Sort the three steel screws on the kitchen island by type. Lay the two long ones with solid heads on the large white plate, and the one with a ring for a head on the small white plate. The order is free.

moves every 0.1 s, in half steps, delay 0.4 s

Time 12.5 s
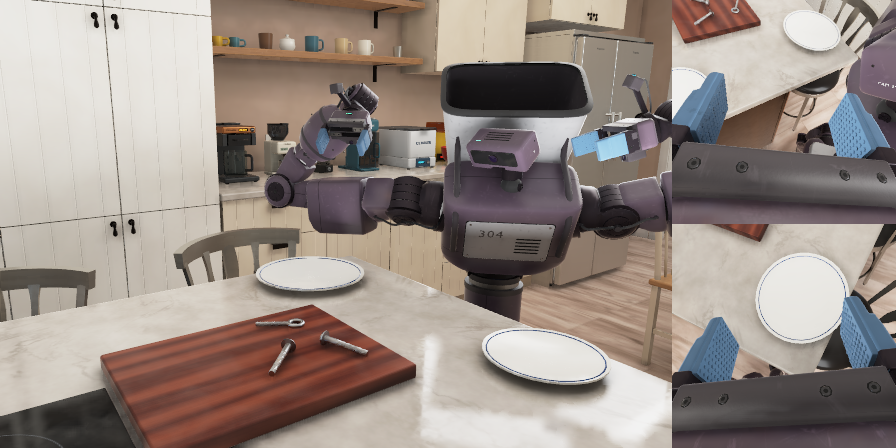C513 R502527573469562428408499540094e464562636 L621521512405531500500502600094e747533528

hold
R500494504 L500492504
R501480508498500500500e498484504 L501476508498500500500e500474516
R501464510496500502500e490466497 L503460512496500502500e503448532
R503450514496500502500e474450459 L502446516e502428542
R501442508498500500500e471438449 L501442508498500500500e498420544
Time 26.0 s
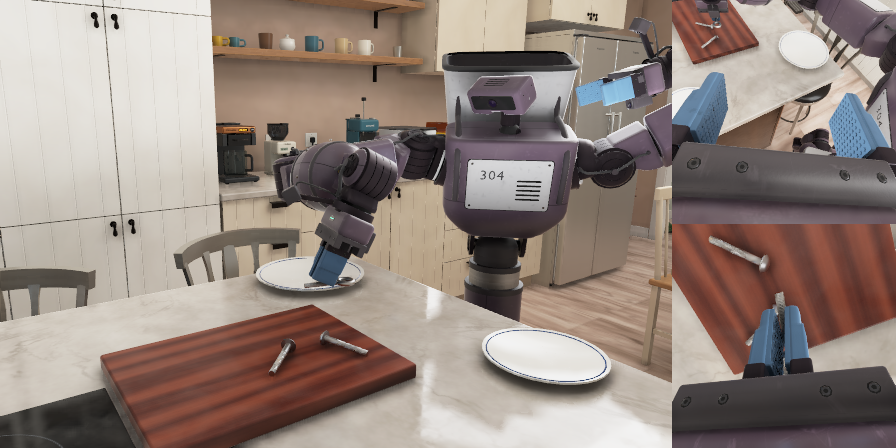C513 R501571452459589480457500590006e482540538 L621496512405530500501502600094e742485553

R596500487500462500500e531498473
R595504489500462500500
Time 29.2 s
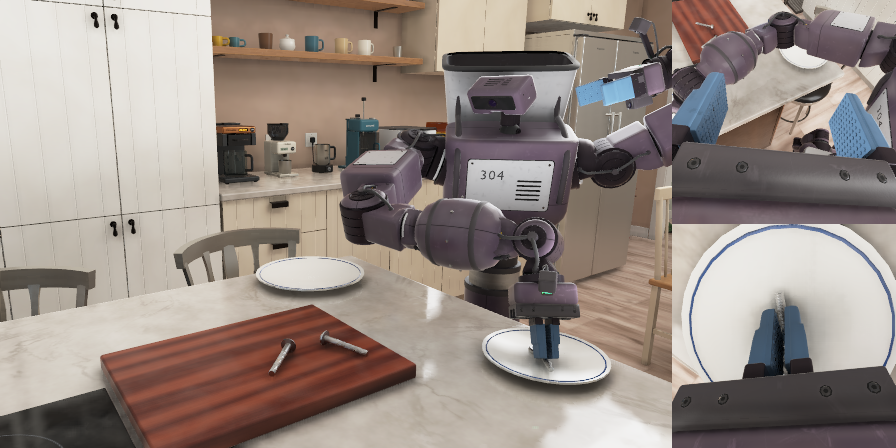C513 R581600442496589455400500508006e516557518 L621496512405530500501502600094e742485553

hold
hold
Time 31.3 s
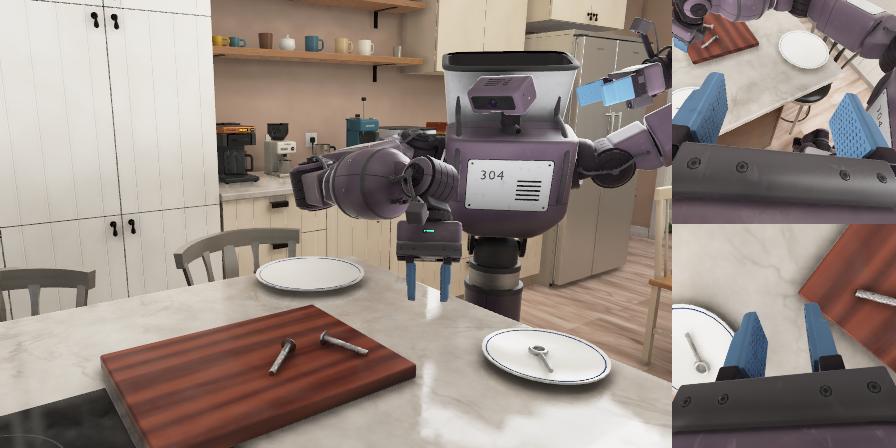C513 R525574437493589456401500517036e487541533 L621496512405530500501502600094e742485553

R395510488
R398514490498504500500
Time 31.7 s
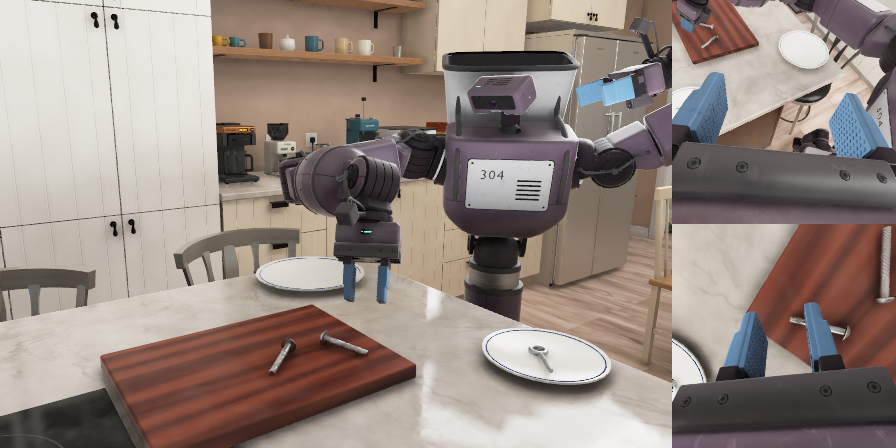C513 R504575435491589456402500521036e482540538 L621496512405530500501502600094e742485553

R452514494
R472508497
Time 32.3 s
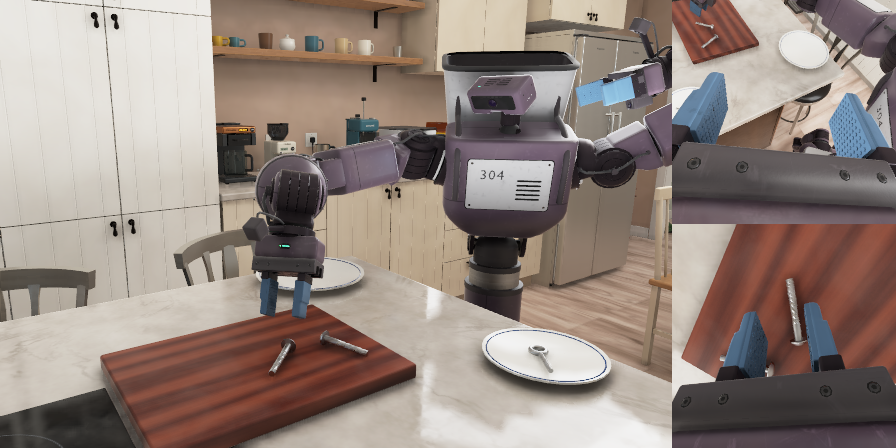C513 R478579433490589456403500524036e481542540 L621496512405530500501502600094e742485553

R500514500
R502532500
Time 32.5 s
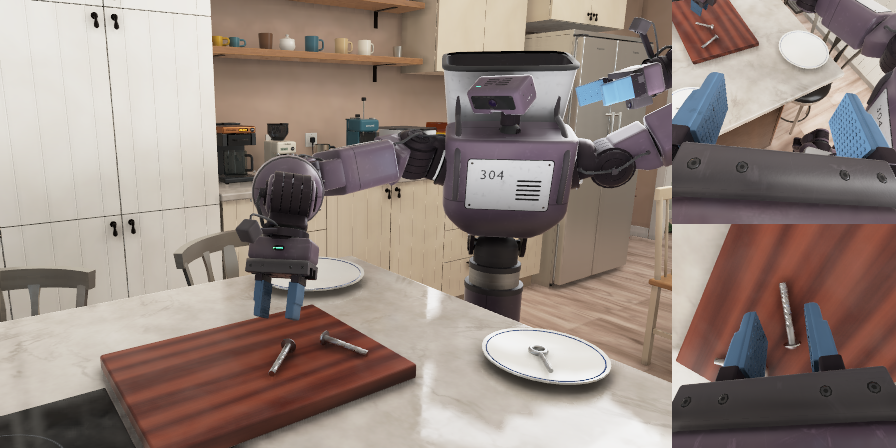C513 R478580433490589456403500524036e481542539 L621496512405530500501502600094e742485553

R504552500500498500500
R502560500
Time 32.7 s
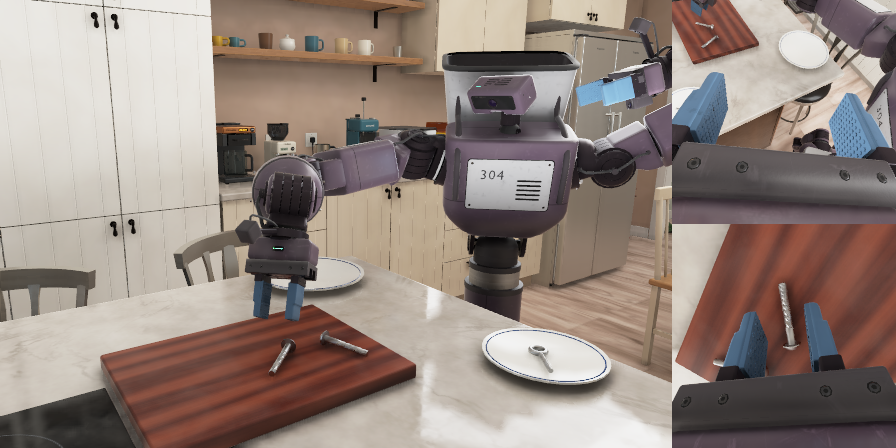C513 R478580433489589456403500524036e481542540 L621496512405530500501502600094e742485553

R502554500500498500500
R502538498
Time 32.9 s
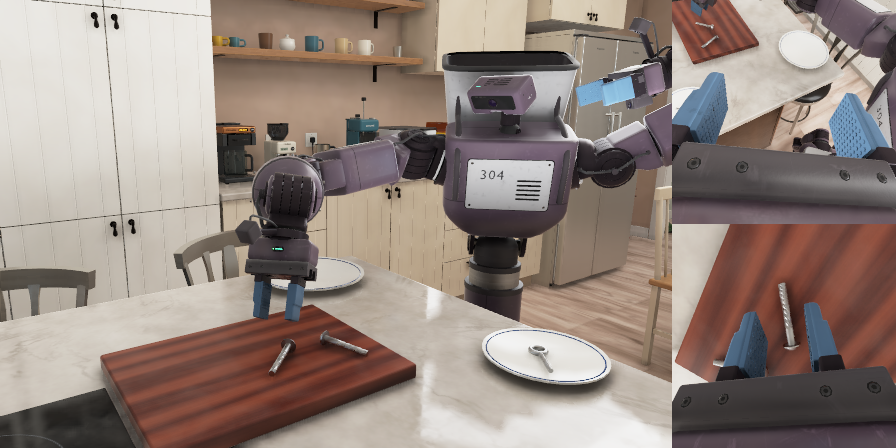C513 R478582433489589456403500524036e481544540 L621496512405530500501502600094e742485553

R500520500
R500510500
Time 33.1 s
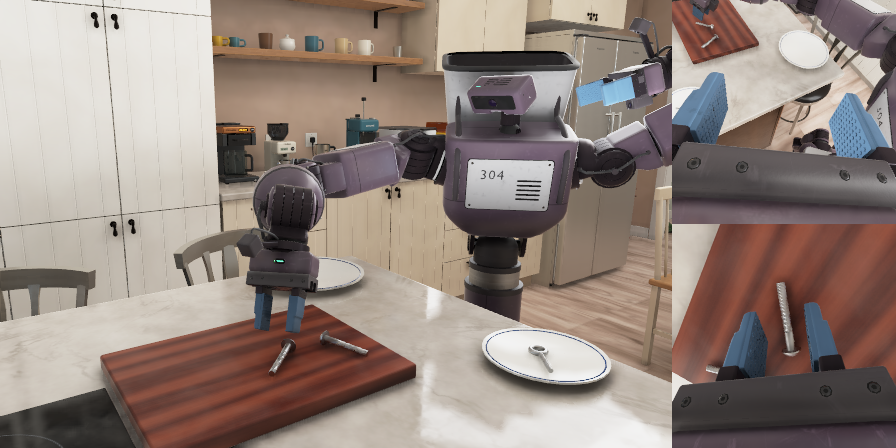C513 R478588433490589456403500523036e481547540 L621496512405530500501502600094e742485553

hold
R500502500
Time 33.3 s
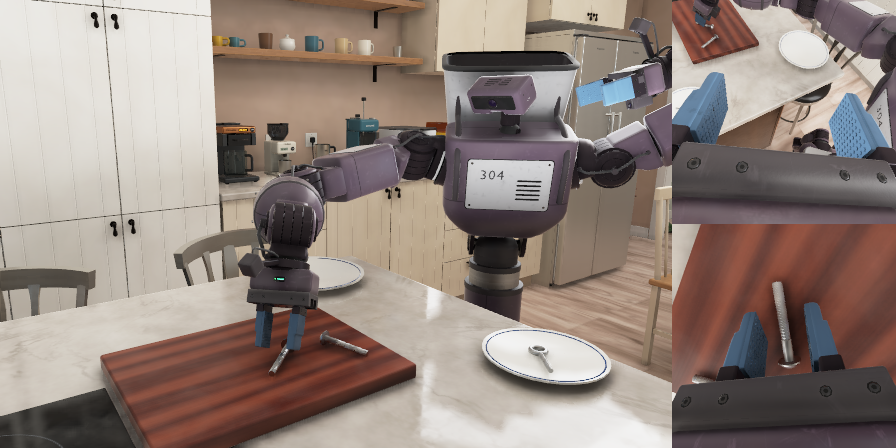C513 R478593433490589456403500522036e482549540 L621496512405530500501502600094e742485553

hold
hold
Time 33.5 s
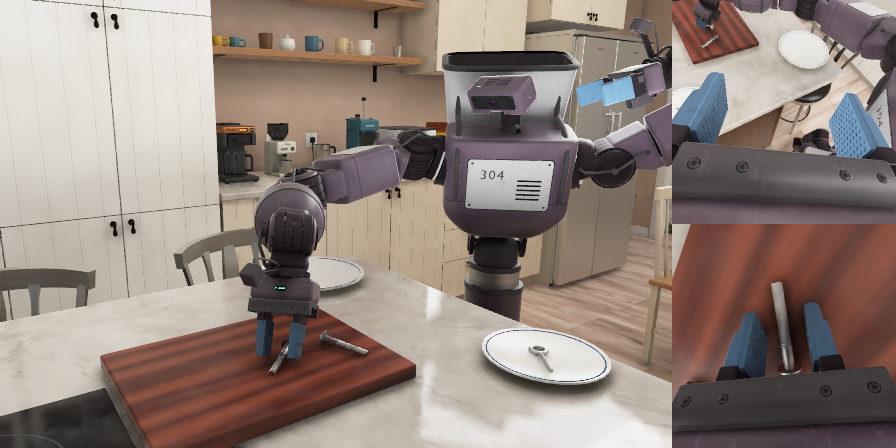C513 R478595433490589456403500522036e482550540 L621496512405530500501502600094e742485553

R500500500500500500464
hold
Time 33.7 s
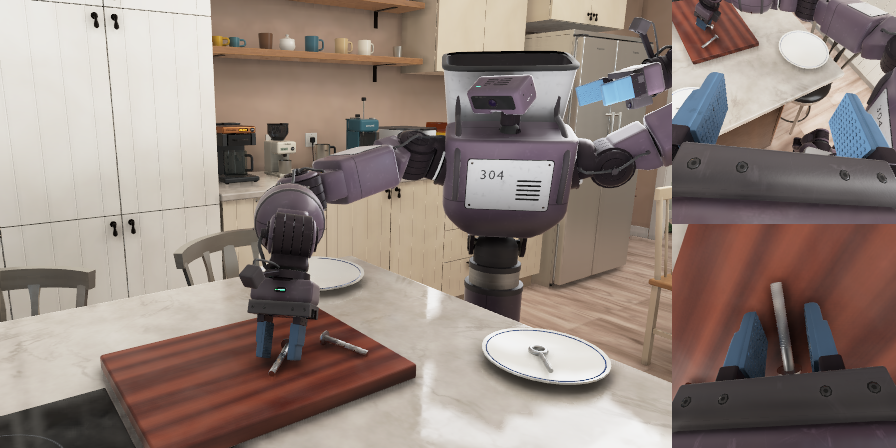C513 R478595433490589456403500522036e482550540 L621496512405530500501502600094e742485553

hold
hold
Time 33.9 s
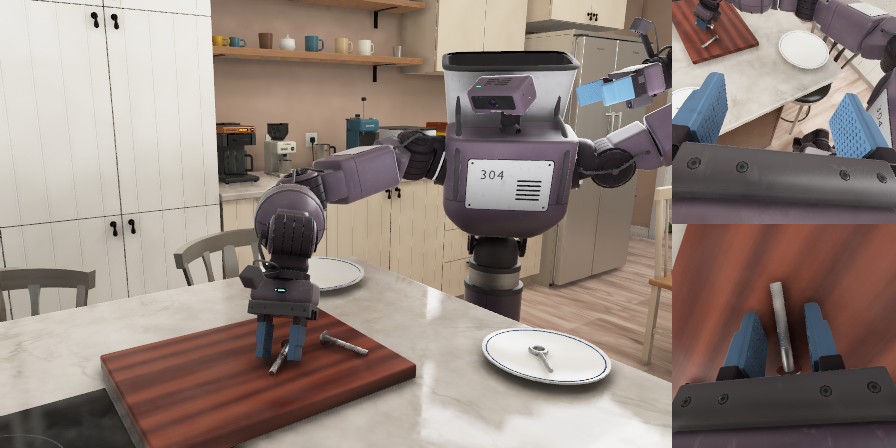C513 R478596433490589456403500522036e482550540 L621496512405530500501502600094e742485553

hold
hold
hold
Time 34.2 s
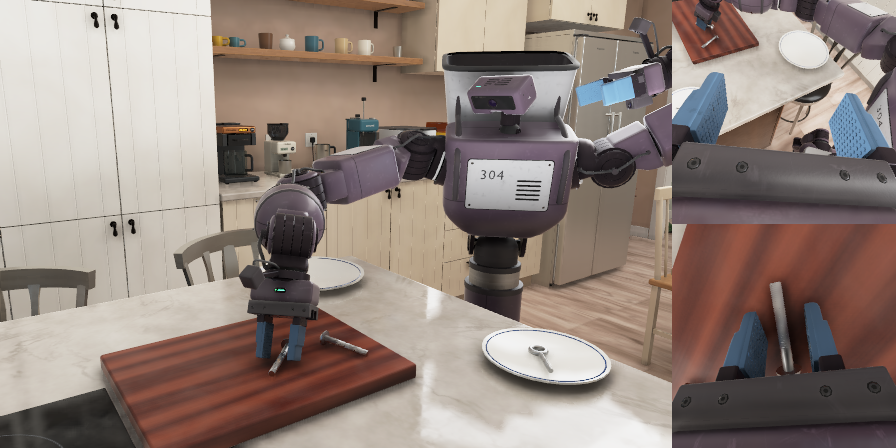C513 R478596433490589456403500522026e482550540 L621496512405530500501502600094e742485553

hold
R500492500
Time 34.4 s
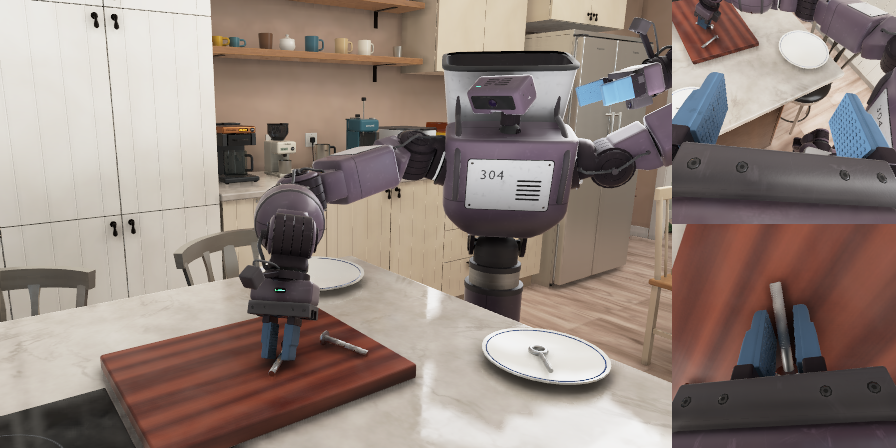C513 R478596433490589456403500522009e482550540 L621496512405530500501502600094e742485553

R502480504
R501456514e483472514
R501436530
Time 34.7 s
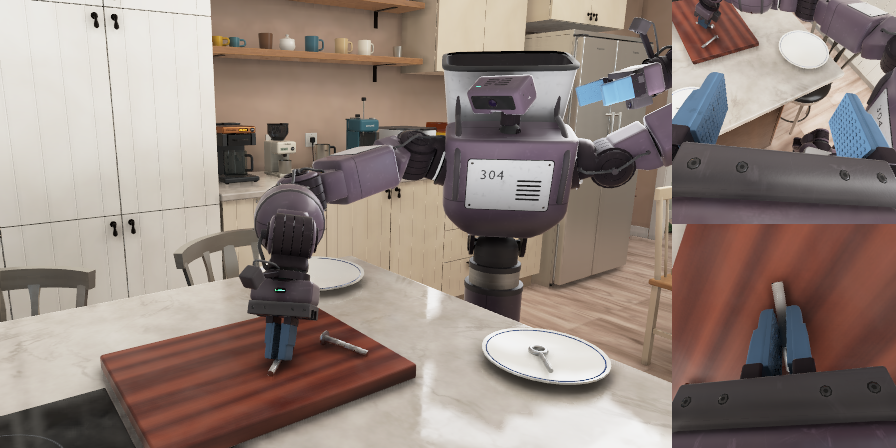C513 R478596433490589456403500522009e482550540 L621496512405530500501502600094e742485553

R505426555502506500500
R507434577502512500500
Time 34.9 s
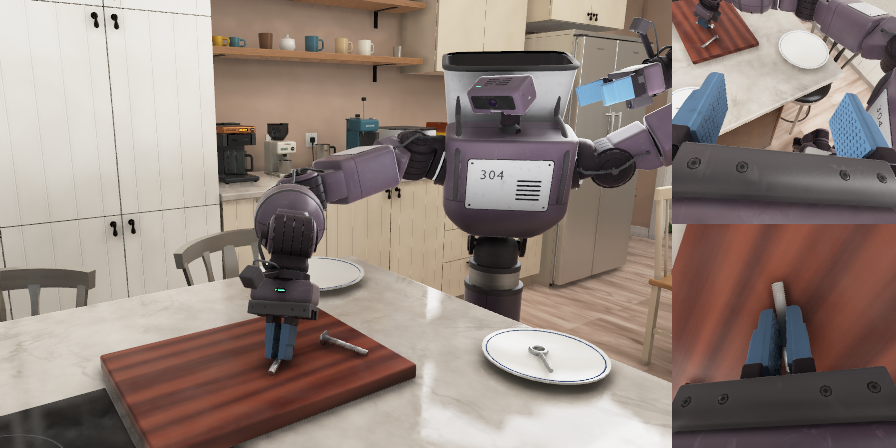C513 R478594433490589456403500522009e481549540 L621496512405530500501502600094e742485553

R506444591502518500500
R505454599502524498500
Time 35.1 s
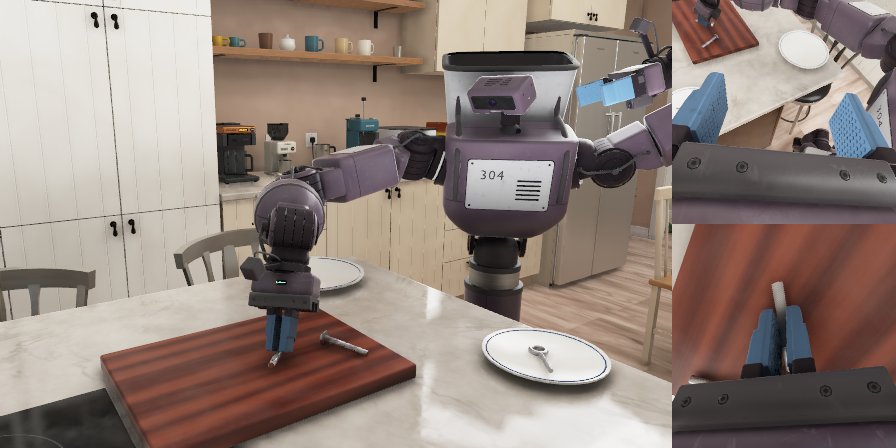C513 R478589435490589456403500522009e478545543 L621496512405530500501502600094e742485553

R506462603502528498500
R506470607504528498500
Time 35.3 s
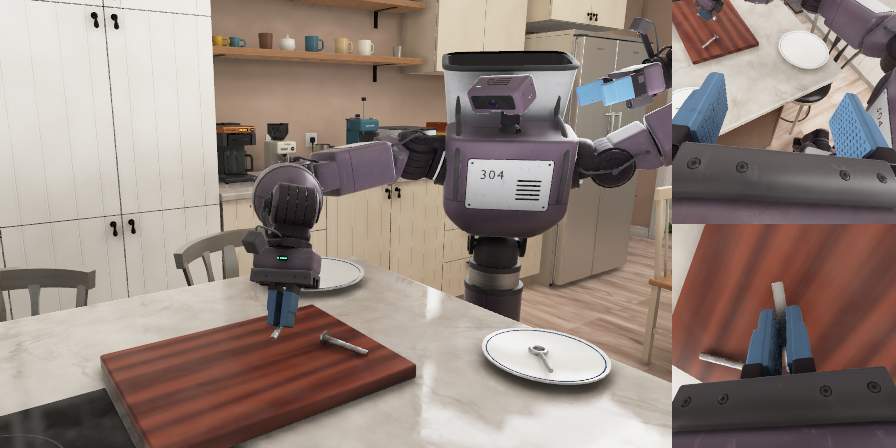C513 R479581442488589456403500526009e473541550 L621496512405530500501502600094e742485553

R506476609504528498500
R508482609502530498500
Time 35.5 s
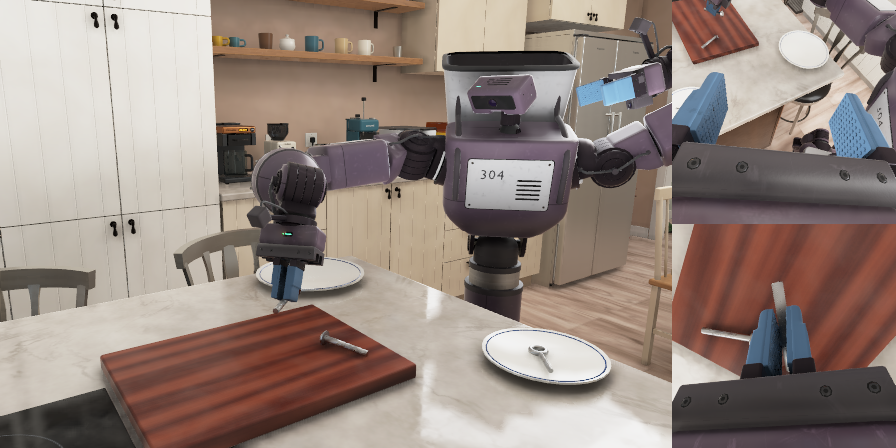C513 R480574454484589458406500535009e468537558 L621496512405530500501502600094e742485553

R508488611502530500500
R508494611502528500500e485450579
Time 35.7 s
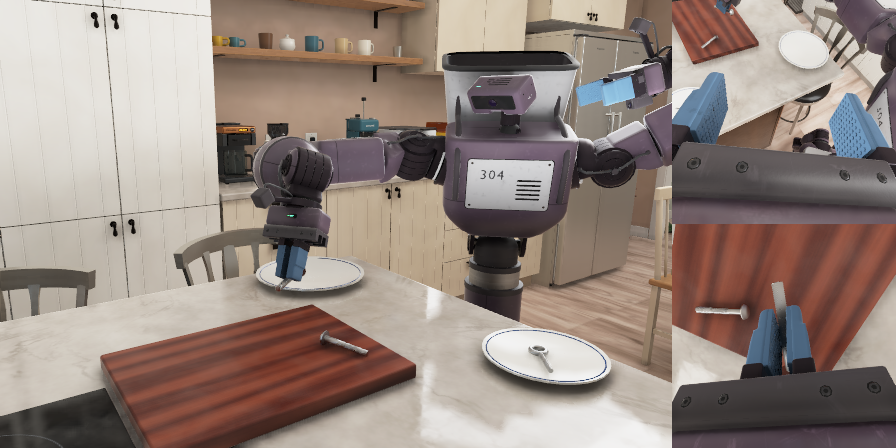C513 R481570466480590460411500545009e464533566 L621496512405530500501502600094e742485553

R508498611502528498500e491446579
R508500611502528498500e495444580
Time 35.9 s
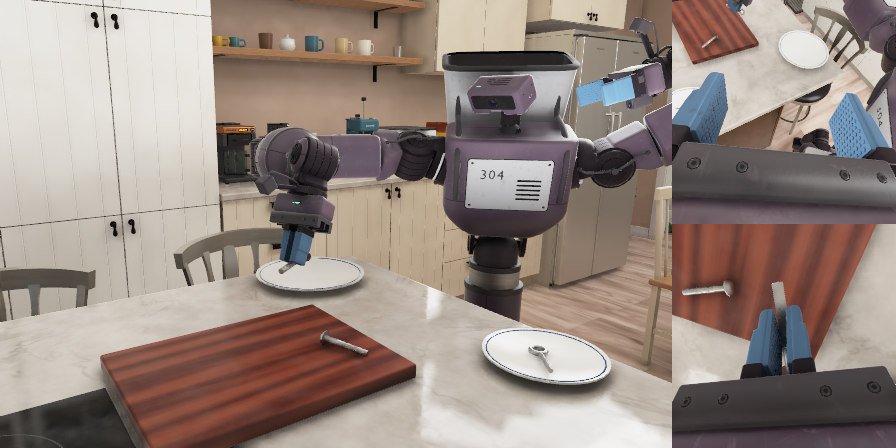C513 R481568475477590462414500552009e461529575 L621496512405530500501502600094e742485553

R508504611502528498500e502440583
R508510611502528498500
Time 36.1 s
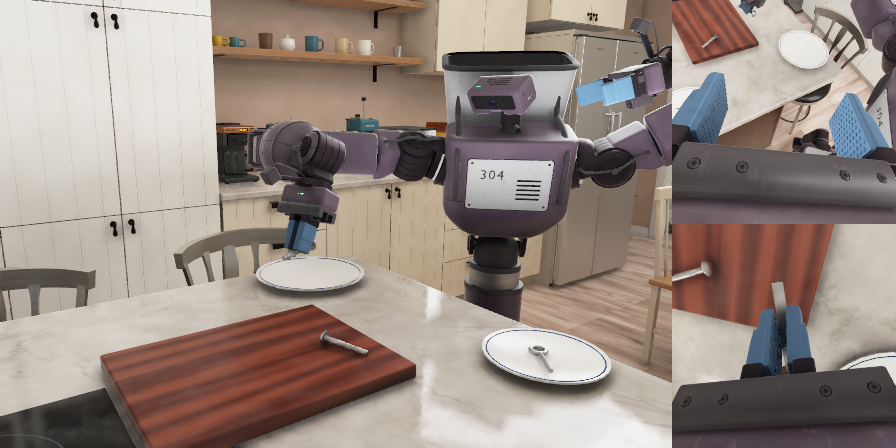C513 R483566490472590466422500563009e459524584 L621496512405530500501502600094e742485553

R508518609502530498500
R508524605502528498500
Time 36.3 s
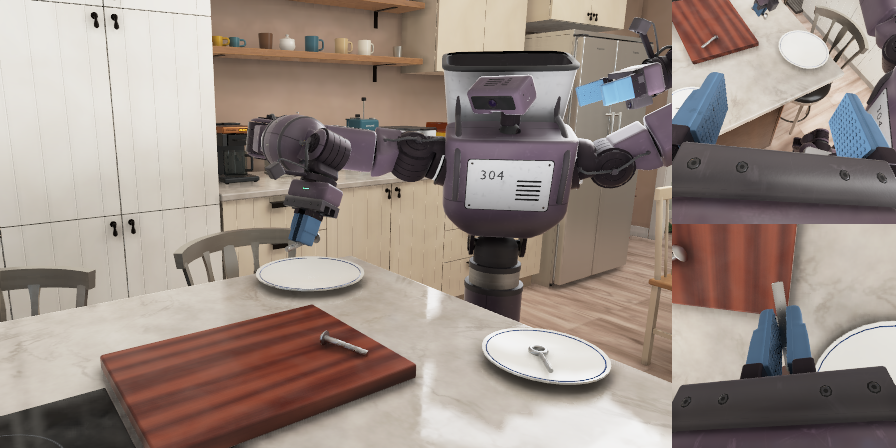C513 R484566502469590469429500571009e458518593 L621496512405530500501502600094e742485553

R508526591502522498500
R505526573502514498500
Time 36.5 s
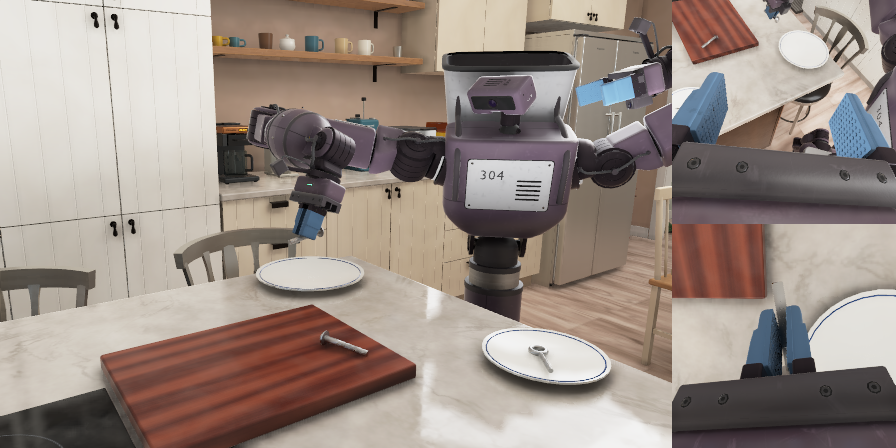C513 R484567511467590471435500576009e459511602 L621496512405530500501502600094e742485553

R503522549502508498500
R502516526
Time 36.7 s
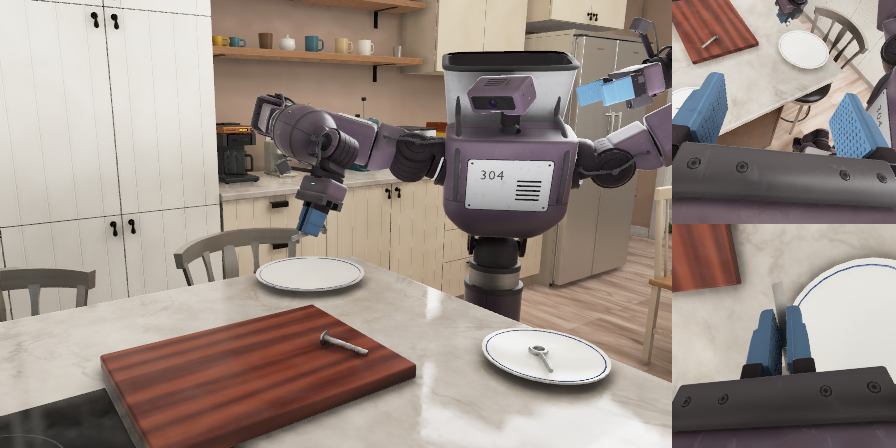C513 R486569525464590476445500584009e462504609 L621496512405530500501502600094e742485553

R499508510
R500502504
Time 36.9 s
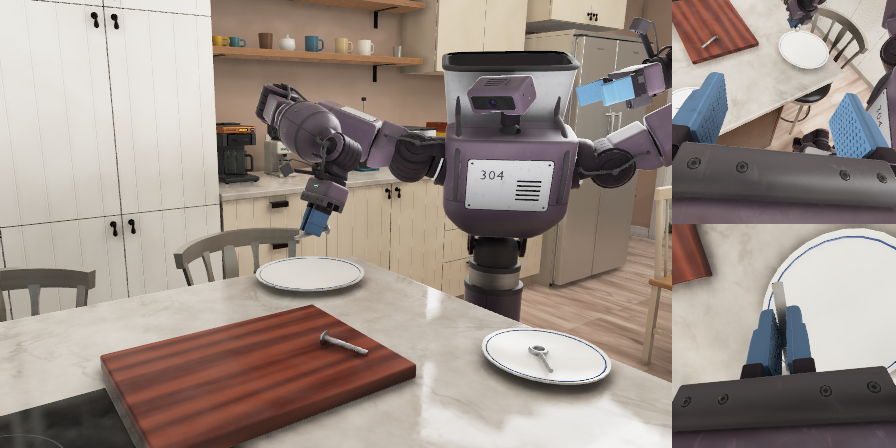C513 R486572534463591479450500587009e464499614 L621496512405530500501502600094e742485553

hold
hold
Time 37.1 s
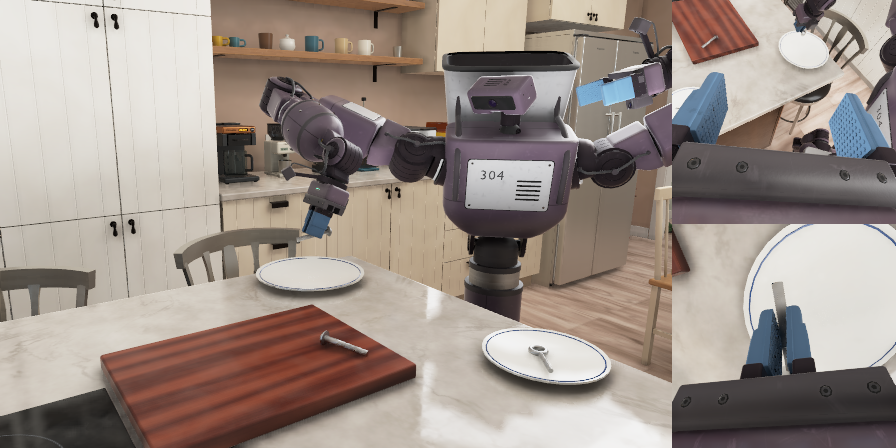C513 R487573536464591480451500587009e465497616 L621496512405530500501502600094e742485553

R498516500
R494534499
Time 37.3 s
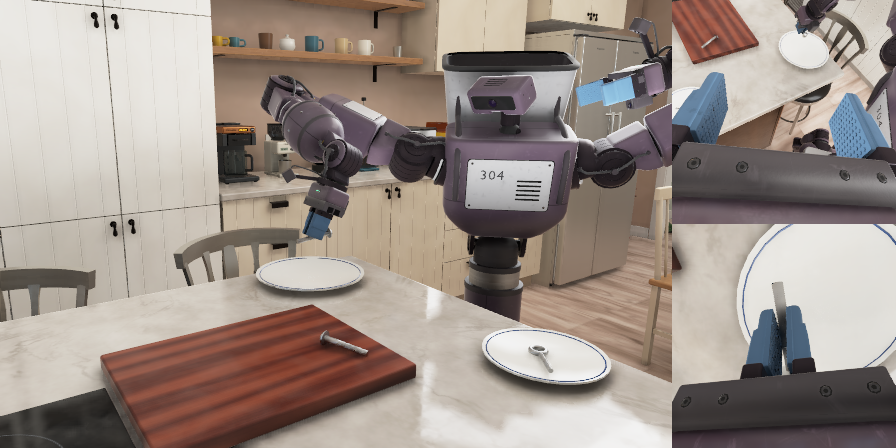C513 R487574537464591480451500587009e465497617 L621496512405530500501502600094e742485553

R492558499
R492574499
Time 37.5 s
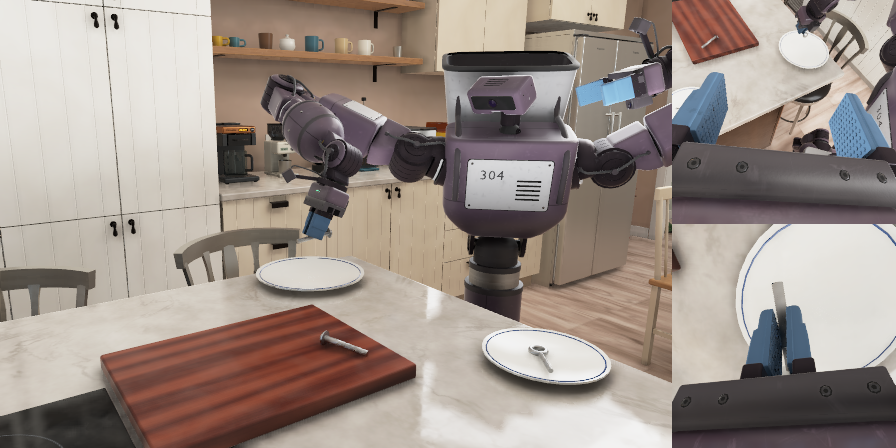C513 R487574537464591480451500587009e465497617 L621496512405530500501502600094e742485553

R494572499
R496558500
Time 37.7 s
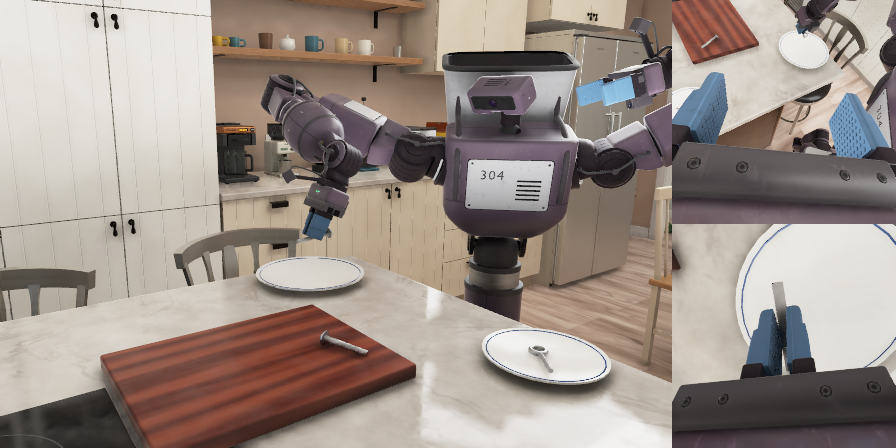C513 R486576537464591480451500587009e465498615 L621496512405530500501502600094e742485553

R500542502
R500528500
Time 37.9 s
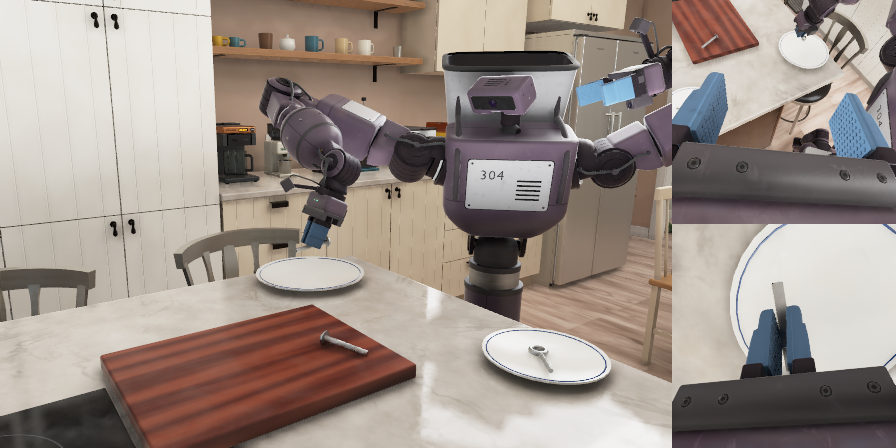C513 R485586538464591480451500587009e463502612 L621496512405530500501502600094e742485553

R500516500
R500508500500500500527
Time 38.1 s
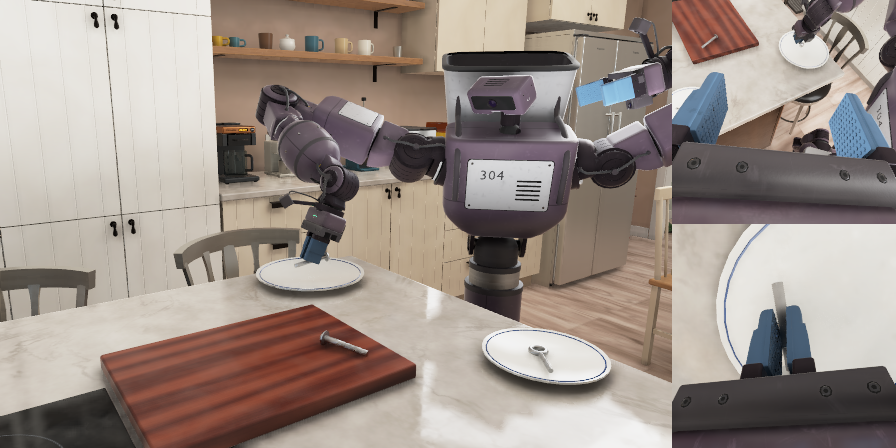C513 R485591538464591480451500587009e461506610 L621496512405530500501502600094e742485553

hold
R500500500
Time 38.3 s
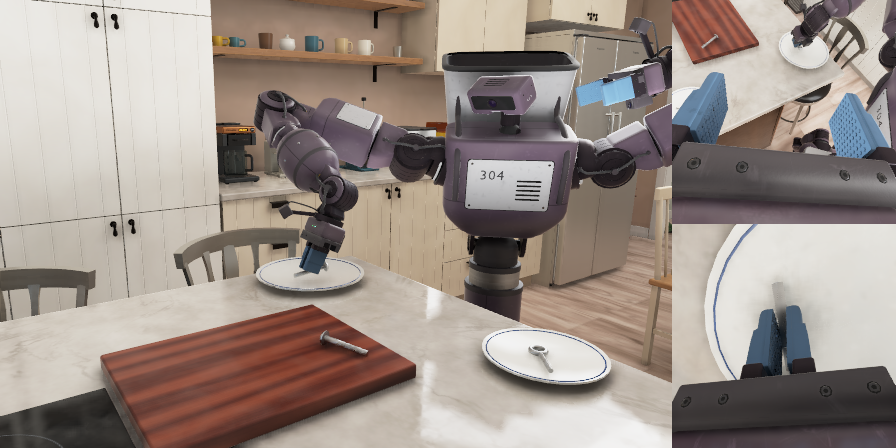C513 R485596538464591480451500587009e460509609 L621496512405530500501502600094e742485553

hold
hold
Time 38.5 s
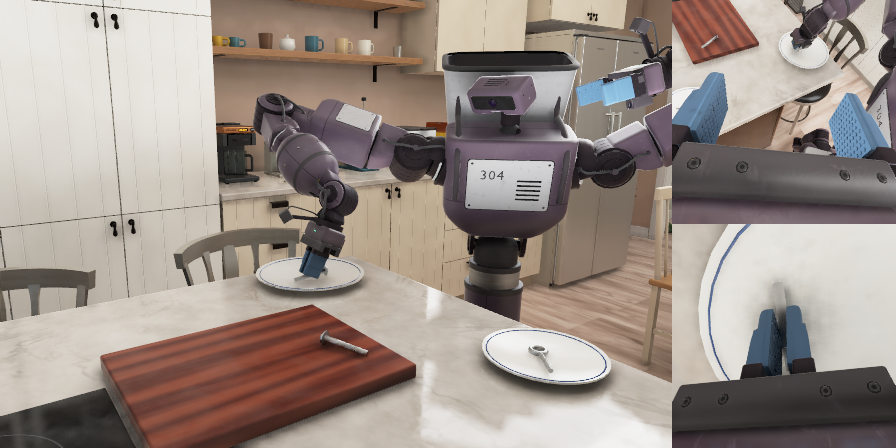C513 R485597538464591480451500587009e460509608 L621496512405530500501502600094e742485553

hold
hold
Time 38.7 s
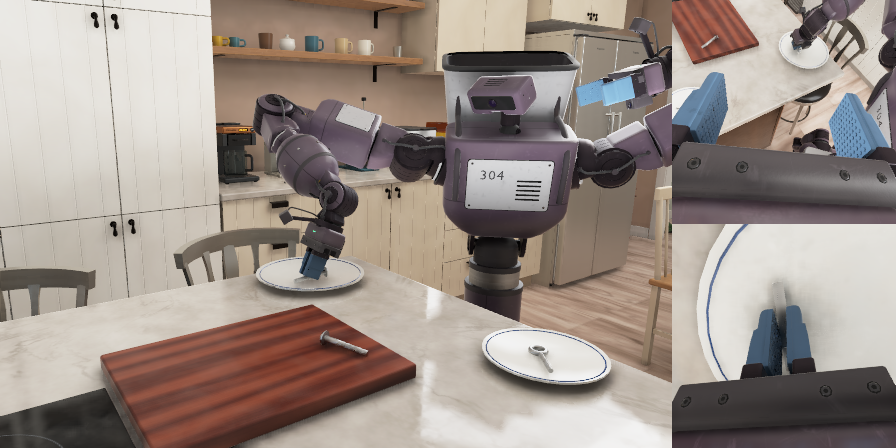C513 R485597538464591480451500587020e460509608 L621496512405530500501502600094e742485553

hold
R500494500
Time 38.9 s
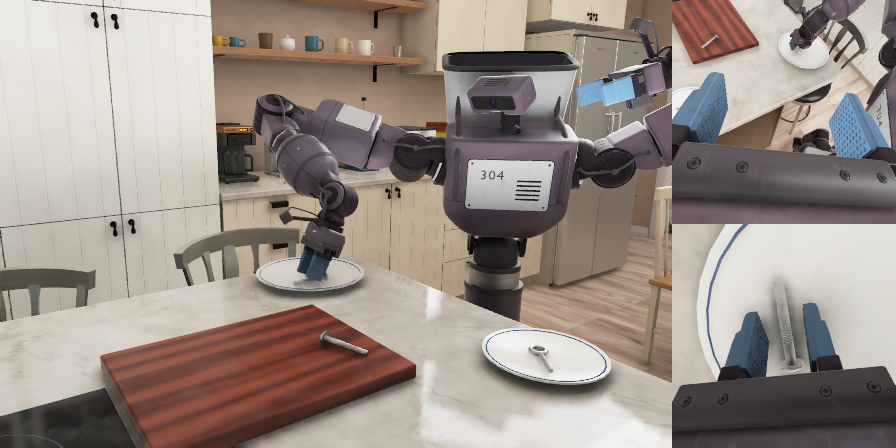C513 R485597538464591480451500587036e460509608 L621496512405530500501502600094e742485553

R500482498
R503460490
R506442476500502500500
R508434455500508500500
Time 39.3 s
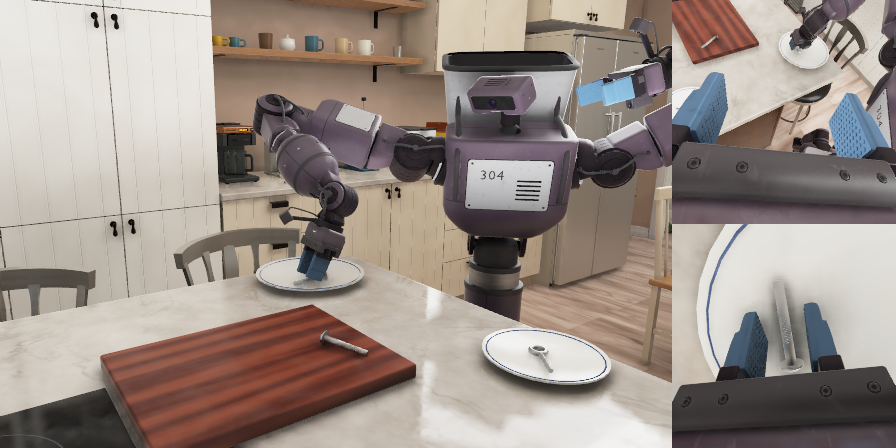C513 R485596538464591480451500587036e460509609 L621496512405530500501502600094e742485553

R510438435500516500500
R511450421500526498500
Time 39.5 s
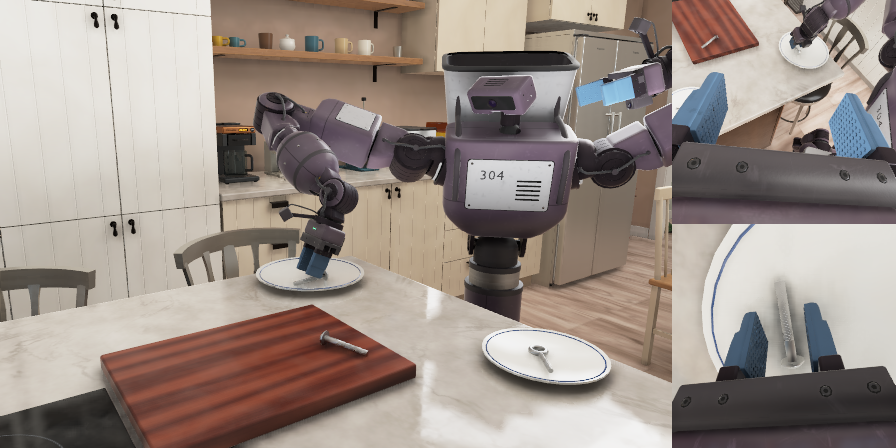C513 R485590536463591480451500587036e461507609 L621496512405530500501502600094e742485553

R514462415500532498500e488572409
R516472413500534498500e498570397
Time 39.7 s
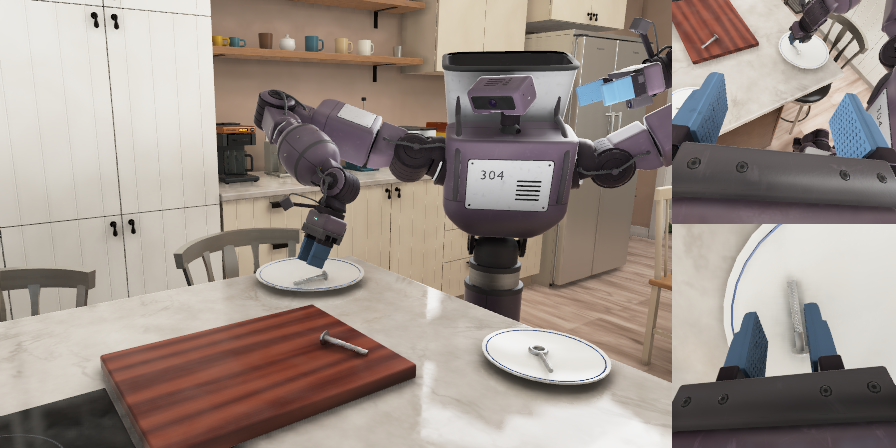C513 R486585532463591481454500589036e460508608 L622496512405530500501502600094e742485553

R516478411500536498500e508560394
R515486409500536498500
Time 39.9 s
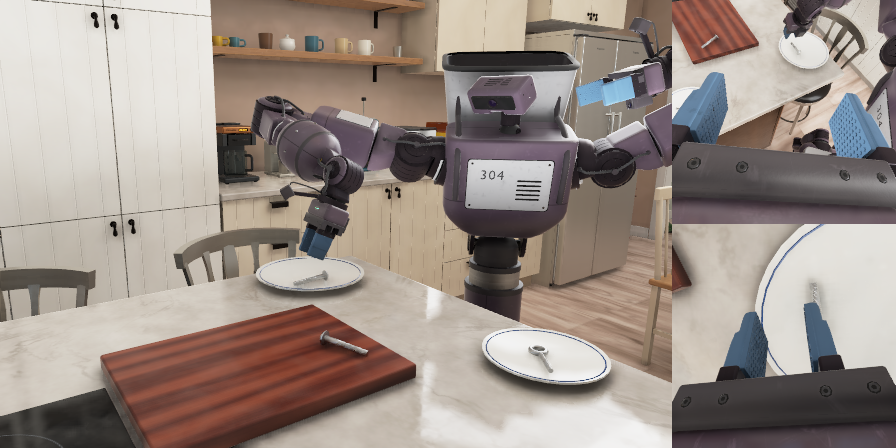C513 R487579524462591484462500593036e458515601 L621496512405530500501502600094e742485553

R517490407500534498500
R517496409500534498500e534532399
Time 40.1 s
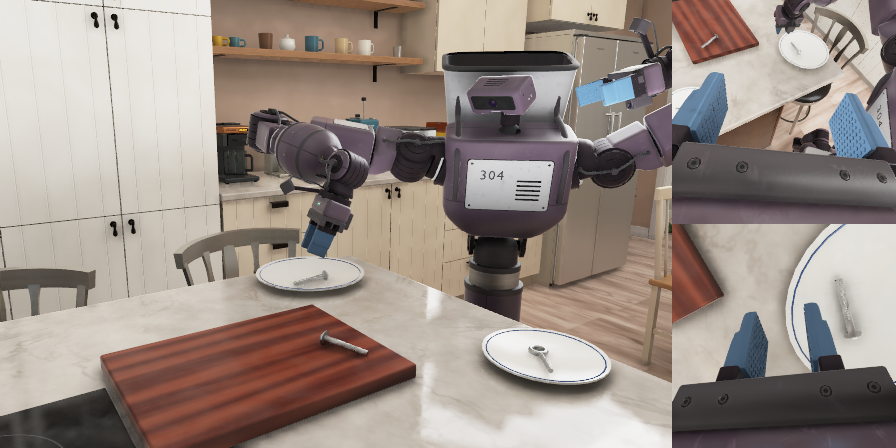C513 R489576512461592491478500597036e458522590 L621496512405530500501502600094e742485553

R517498407500536498500e541502403
R519500407500536498500e547480408
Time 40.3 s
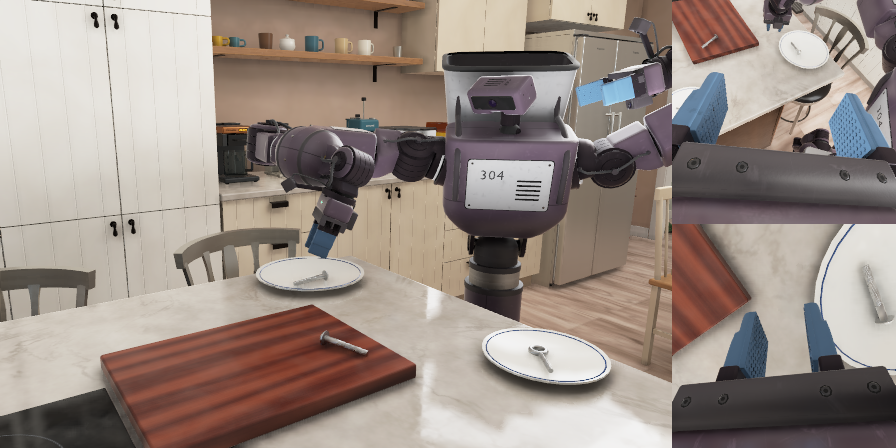C513 R490575504460592495488500599036e460528578 L621496512405530500501502600094e742485553

R519502407498534498500e550482412
R517510409498534498500e556492417
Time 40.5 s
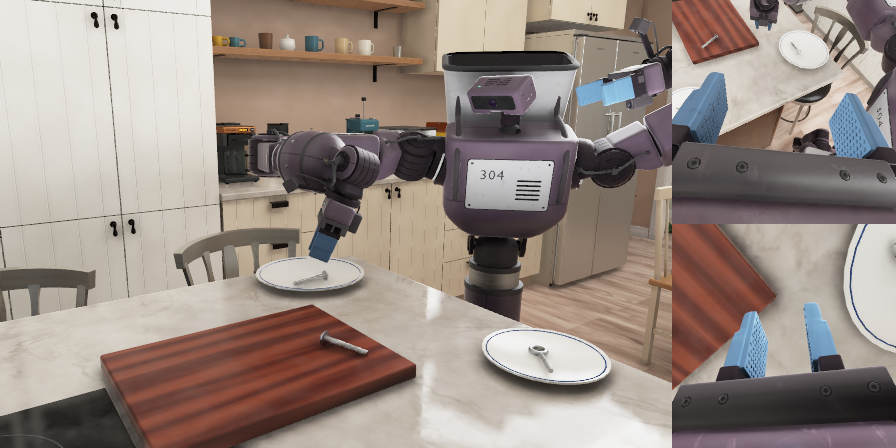C513 R492574491461592502505499600036e463532566 L621496512405530500501502600094e742486553

R517514407498534496500e562496417
R517514407498534498500e568504420
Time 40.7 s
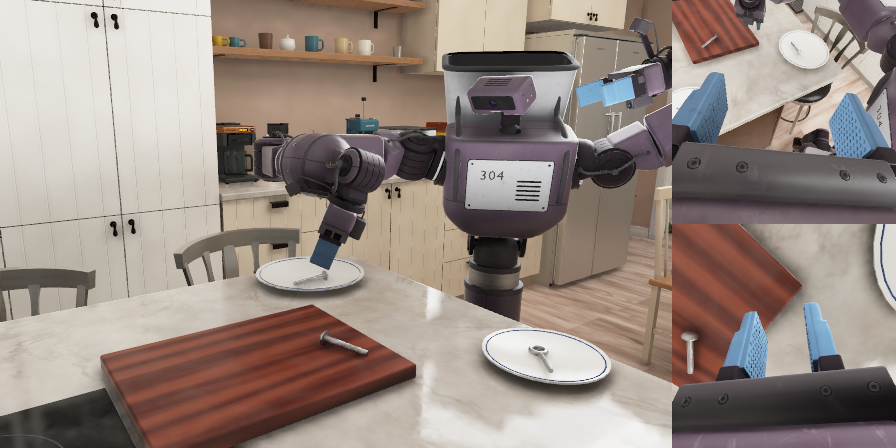C513 R494574484462592507515499599036e469530556 L621496512405530500501502600094e742485553

R516516413498534498500
R513520421498526498500
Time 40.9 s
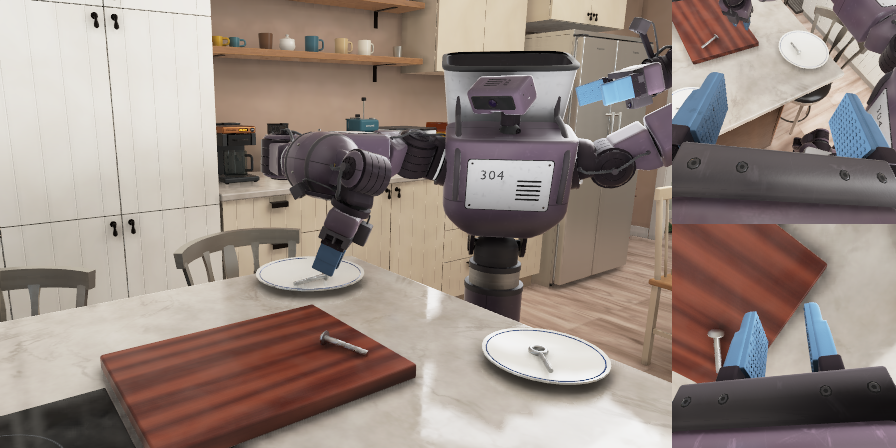C513 R496576471464593512531499595036e475529546 L621496512405530500501502600094e742485553

R510520435498518498500
R506516456498510500500
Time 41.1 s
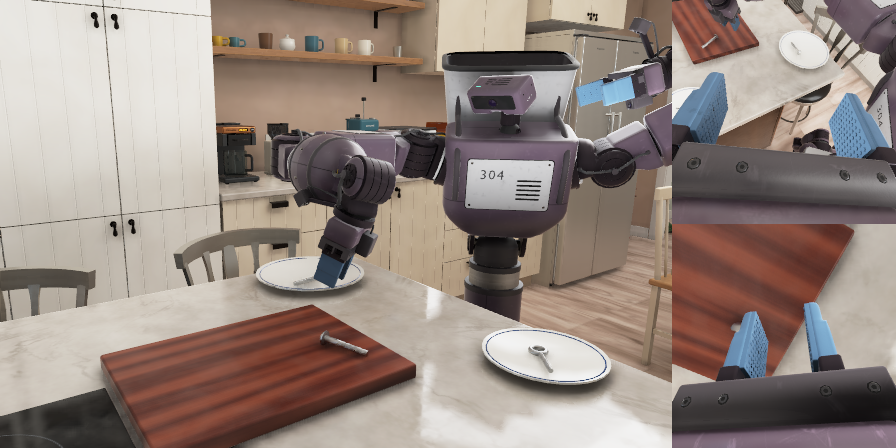C513 R498577461467593517543499590036e482530537 L621496512405530500501502600094e742485553

R504512474
R499508488
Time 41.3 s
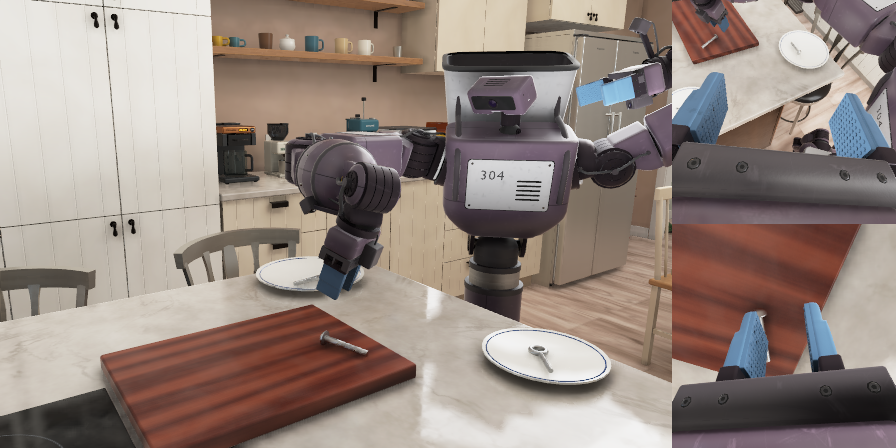C513 R499579455469593519550499587036e490532530 L621496512405530500501502600094e742486553

hold
hold
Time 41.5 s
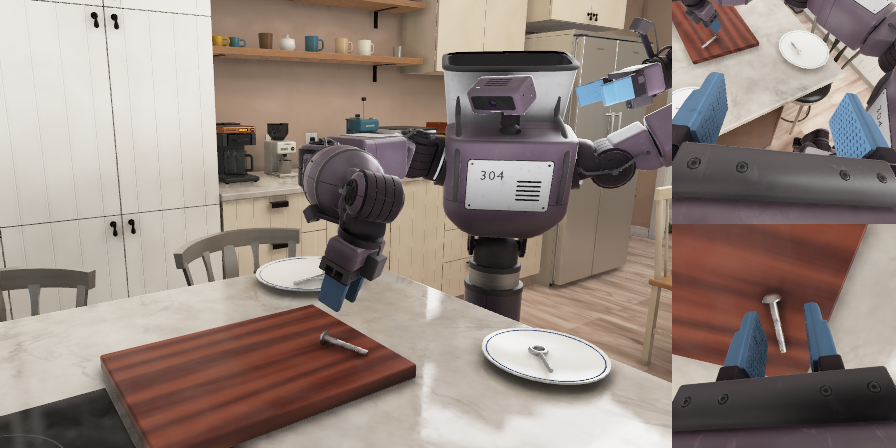C513 R500580450470593520554499584036e496533525 L621496512405530500501502600094e742485553

R500500500
R500504498
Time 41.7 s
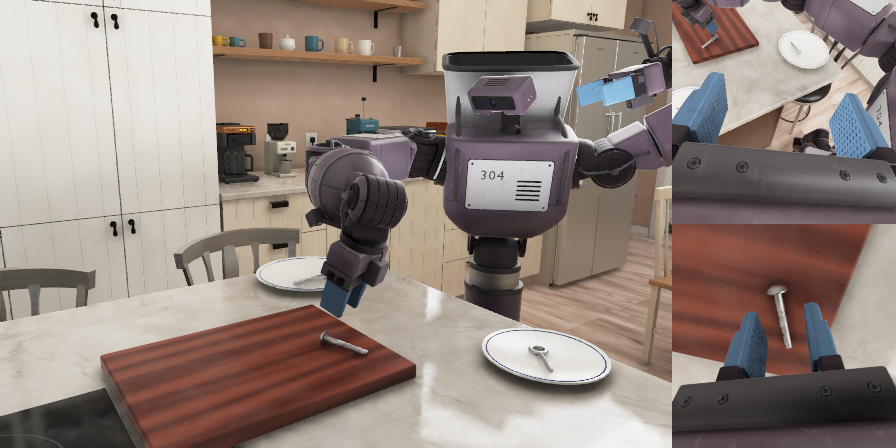C513 R500581448469593520554500584036e498533524 L621496512405530500501502600094e742486553

R500516496
R501530494
R499546494500498500500
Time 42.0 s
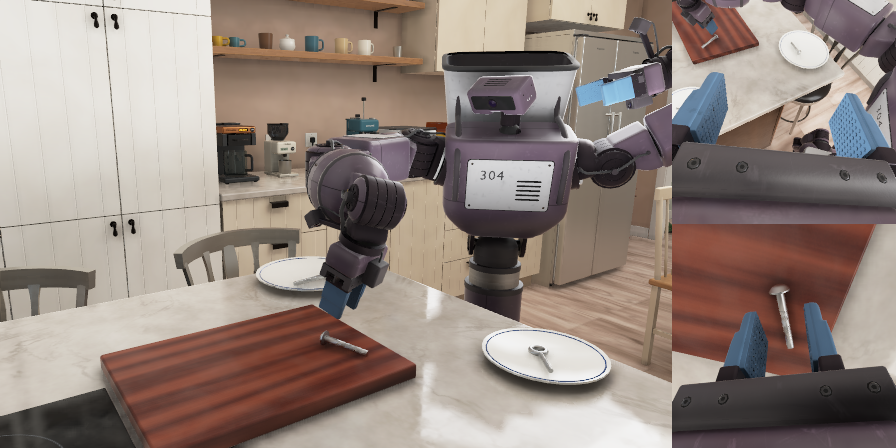C513 R500581448469593520554500584036e498533524 L621496512405530500501502600094e742486553

R499556494
R500550496
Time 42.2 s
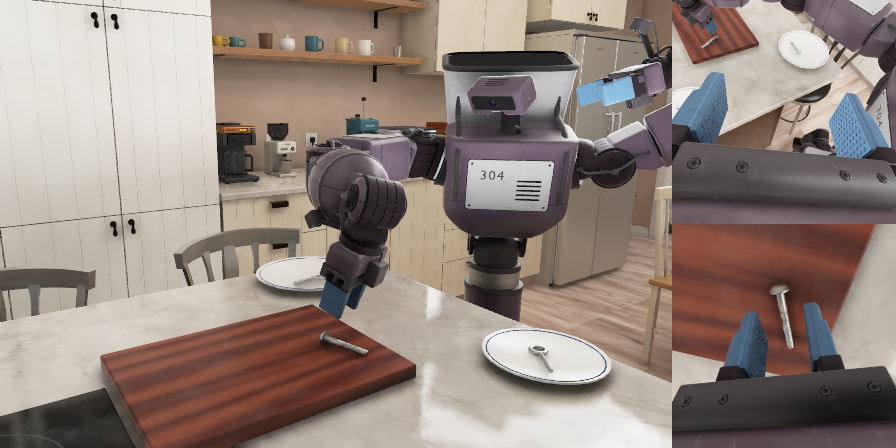C513 R500581448469593520554500584036e498534524 L621496512405530500501502600094e742485553

R500534496
R498518500
